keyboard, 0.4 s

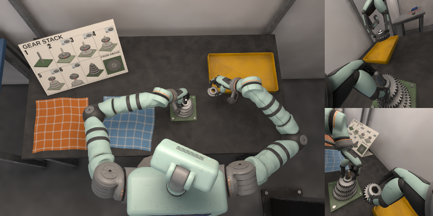R 247 1200 417, -29 94 -18, -52 0 85, 20, tips 13 17 105, 14 62 106, 6 38 53. L 129 1289 390, 27 94 -21, -62 0 -79, 17, tips 14 -17 104, 14 -55 105, 6 -38 53. Base. Camera 1399, 2 96 27, 100 -2 0

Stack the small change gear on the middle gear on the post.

R> x15 L> f2 x15
